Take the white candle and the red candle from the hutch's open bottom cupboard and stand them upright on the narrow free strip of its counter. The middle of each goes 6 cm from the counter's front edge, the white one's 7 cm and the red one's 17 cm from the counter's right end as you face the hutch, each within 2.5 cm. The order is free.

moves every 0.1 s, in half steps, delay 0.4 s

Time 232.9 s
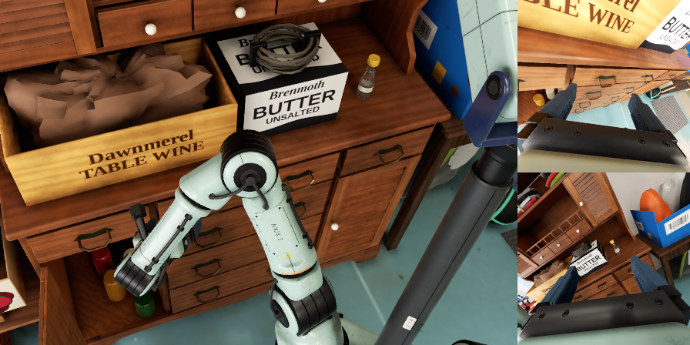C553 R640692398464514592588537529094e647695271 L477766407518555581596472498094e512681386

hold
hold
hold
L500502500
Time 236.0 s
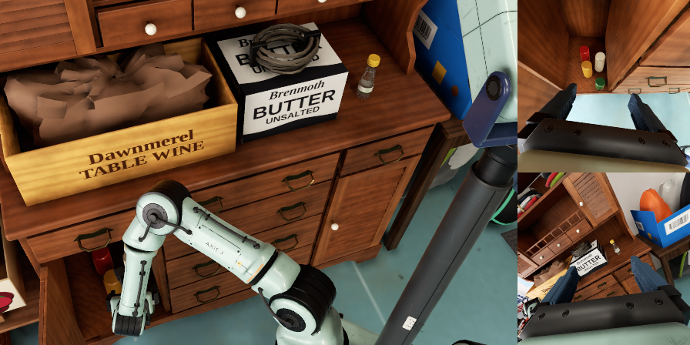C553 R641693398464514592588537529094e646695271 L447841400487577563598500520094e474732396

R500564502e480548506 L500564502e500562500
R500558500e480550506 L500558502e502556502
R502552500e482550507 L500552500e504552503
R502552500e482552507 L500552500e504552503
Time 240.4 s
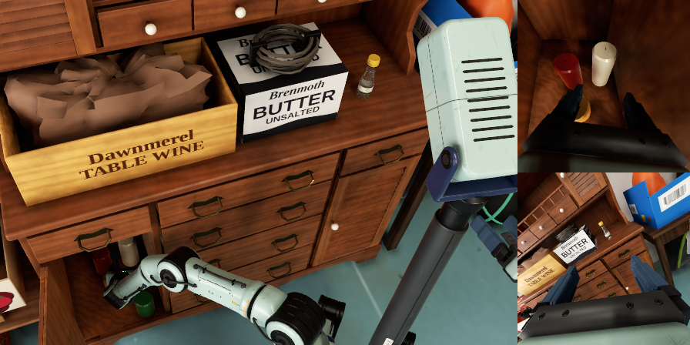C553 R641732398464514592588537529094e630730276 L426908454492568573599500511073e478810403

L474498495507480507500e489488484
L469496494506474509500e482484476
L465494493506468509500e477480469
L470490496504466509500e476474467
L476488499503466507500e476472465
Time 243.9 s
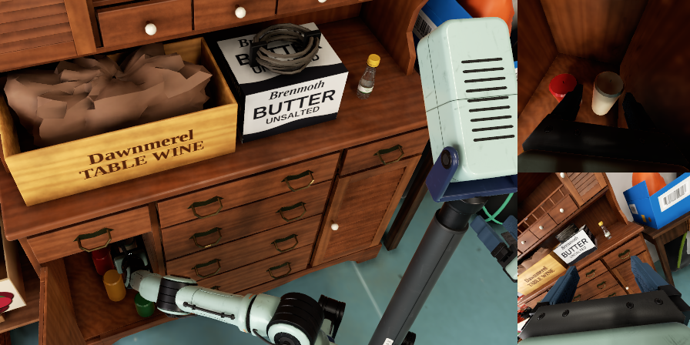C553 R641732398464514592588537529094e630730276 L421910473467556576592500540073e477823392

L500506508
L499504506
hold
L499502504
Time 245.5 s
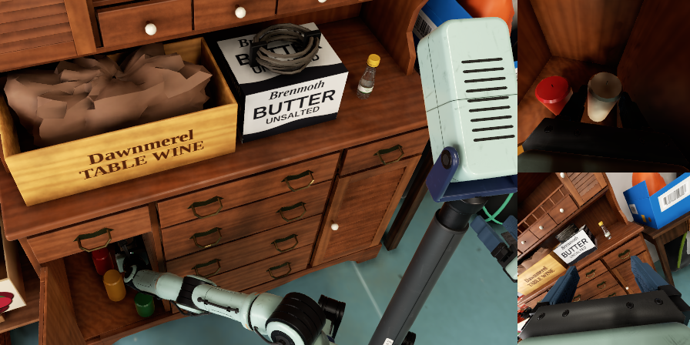C553 R641732398464514592588537529094e630730276 L421914478468553579593500537058e488835398

hold
L500494500
L500492500
L498490498
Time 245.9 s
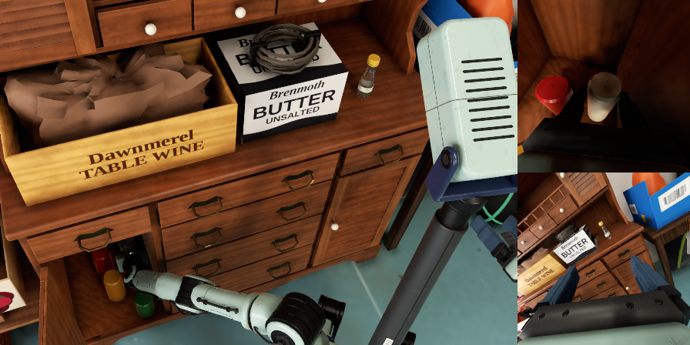C553 R640732398464514592588537529094e630730276 L422914478468553579593500537059e487835398

L499490496
L501490494
L503492494
L504490491
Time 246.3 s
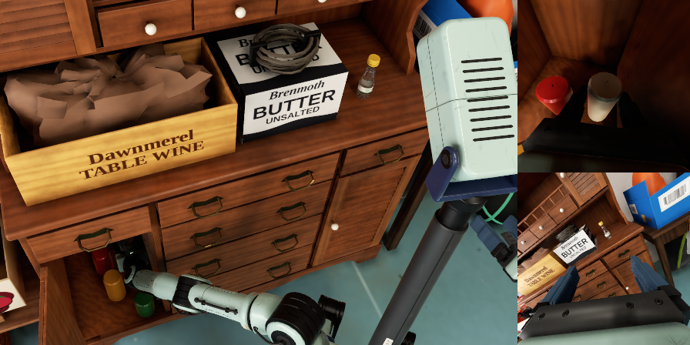C553 R640732398464514592588537529094e630730276 L422913477468553579593500538059e485832397

L504490491
L504490489
L505494487
L505494485
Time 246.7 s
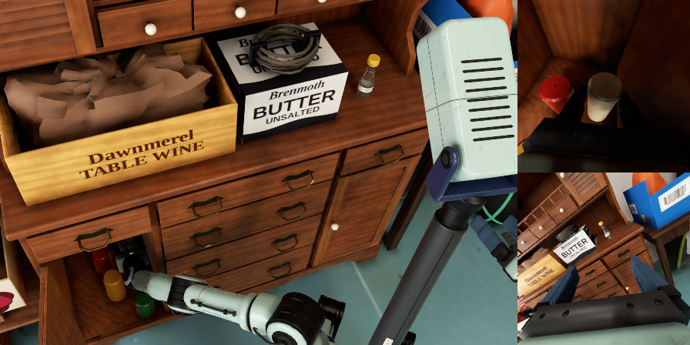C553 R640732398464514592588537529094e630730276 L422912476468553579593500538059e482829396

L505494485
L507494483
L507496483
L508496479
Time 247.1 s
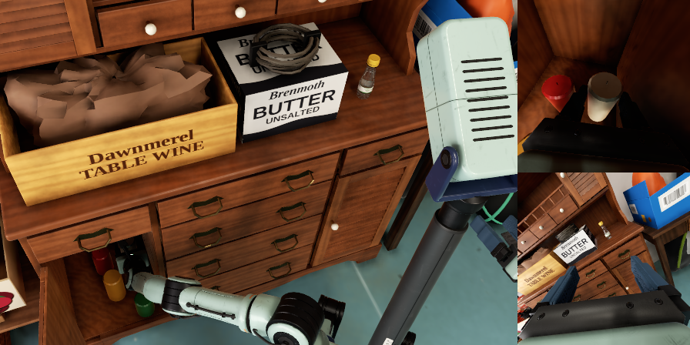C553 R640732398464514592588537529094e630730276 L423911475468553579593500538059e479826393

L508496479
L509496477
L511496476
L511498474
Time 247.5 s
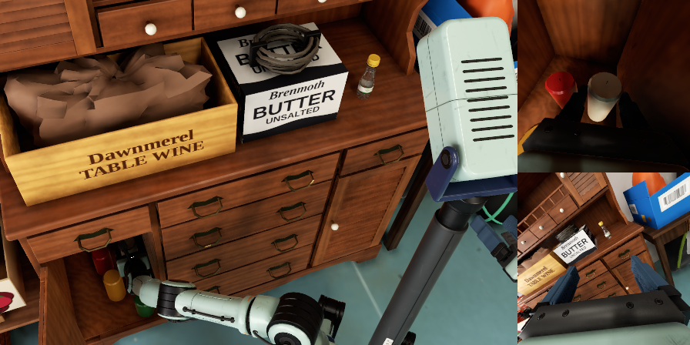C553 R640732398464514592588537529094e630730276 L424911472468553579593500538059e476824389

L511498474
L509500473
L509500475e491496472
L509502477e493500474
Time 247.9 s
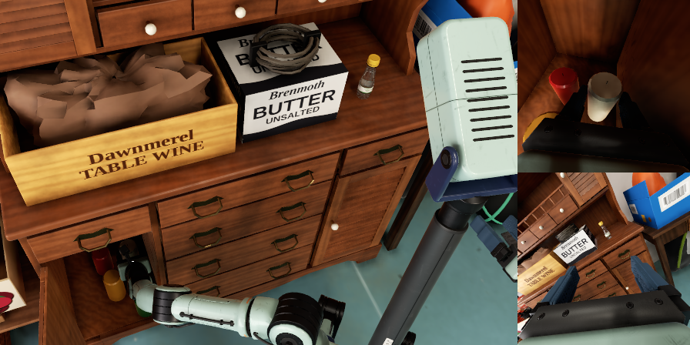C553 R640732398464514592588537529094e630730276 L425910468468553579593500538059e474822385

L509504483
L507506487
L503504493
L501502496
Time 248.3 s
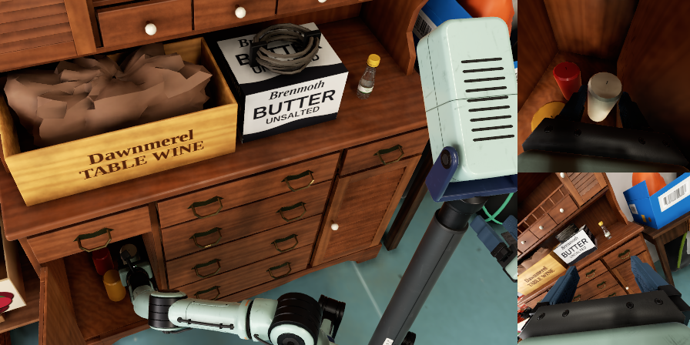C553 R640732398464514592588537529094e630730276 L427911464468553579593500538059e472820381

hold
hold
hold
L499500506
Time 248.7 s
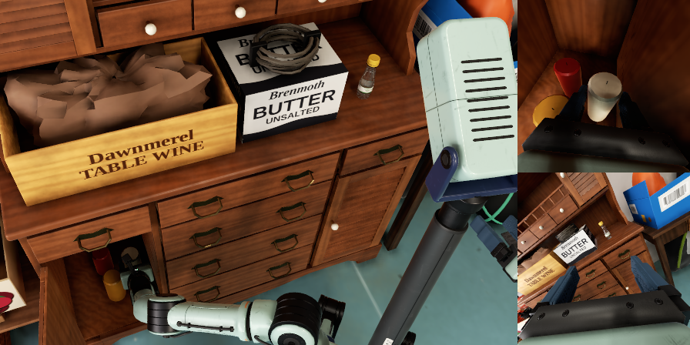C553 R640732398464514592588537529094e630730276 L428912462468553579593500538059e472821378

L496500509
L497502516502502502500
L497504516502504502500
L497506514
L496508511500504500500
hold
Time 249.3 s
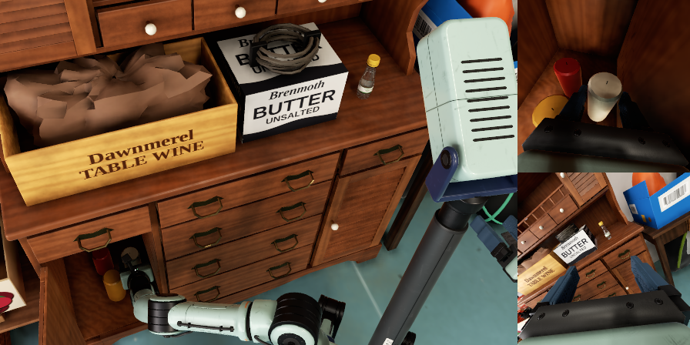C553 R640732398464514592588537529094e630730276 L428912462468553579593500538059e472821379

L497506504500500500510
L500504500500500500500
hold
hold
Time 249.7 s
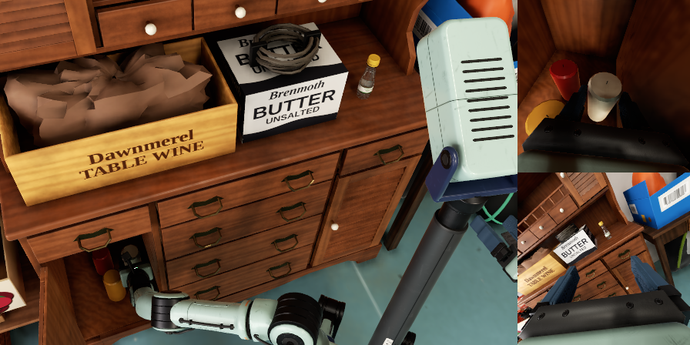C553 R640732398464514592588537529094e630730276 L427913465469552579593500536059e474823382

L500502500
L500502502498500500500
L499502506496502499500
L498504510493504497500
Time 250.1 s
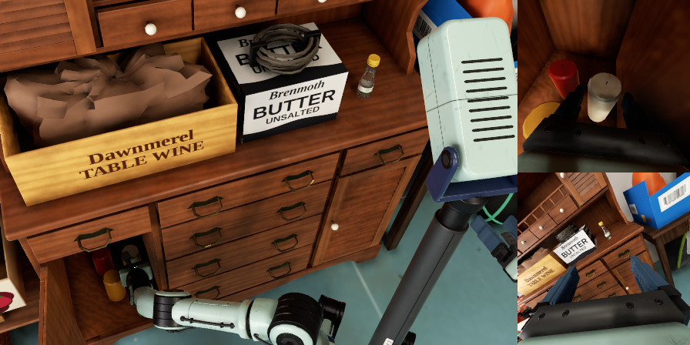C553 R641732398464514592588537529094e630730276 L427914465470553579594500535069e474824383

L495504513489506496500
L495504517487506495500
L494502519487508495500
L495502515487506495500
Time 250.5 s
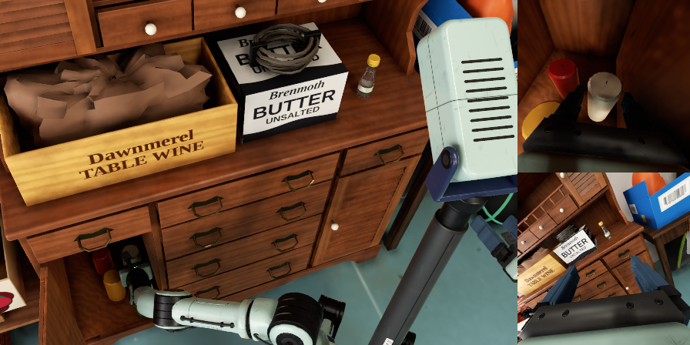C553 R641732398464514592588537529094e630730276 L427914465470553579594500535069e474824383

L493500513488506498500
L496500511490504498500
hold
L497500506
